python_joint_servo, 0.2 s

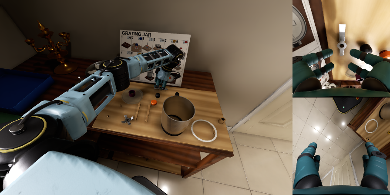R joints 155 60 -116 101 -53 115 161, 365 -299 380, 0 0 -100, 48 88 0, 112, tips 19 -66 131, 19 66 131, -19 66 131, -19 -66 131. L joints 80 21 -82 45 -110 99 -131, 595 267 35, -13 25 -96, -90 -44 1, 33, tips 19 25 109, 19 -24 109, -19 -24 109, -19 24 109. Torso joints 609. Base. Head 33 49. Camera 119 42 526, 55 36 -75, 54 -84 0
right.servo_j([2.710, 1.050, -2.021, 1.765, -0.929, 2.012, 2.806])
right.gripper.move(0.112)
right.move_thumb(0.019, -0.066, 0.131)
right.move_index(0.019, 0.066, 0.131)
right.move_middle(-0.019, 0.066, 0.131)
right.move_ring(-0.019, -0.066, 0.131)
left.servo_j([1.388, 0.371, -1.426, 0.792, -1.926, 1.722, -2.283])
left.gripper.move(0.033)
left.move_thumb(0.019, 0.025, 0.109)
left.move_index(0.019, -0.024, 0.109)
left.move_middle(-0.019, -0.024, 0.109)
left.move_ring(-0.019, 0.024, 0.109)
torso.move(0.609)
base.move(0.000, 0.000, 0.000)
head.move(0.573, 0.851)

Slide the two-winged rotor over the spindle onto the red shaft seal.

left.servo_j([1.357, 0.353, -1.436, 0.757, -1.934, 1.678, -2.291])
left.move_middle(-0.019, -0.023, 0.108)
left.move_ring(-0.019, 0.023, 0.108)
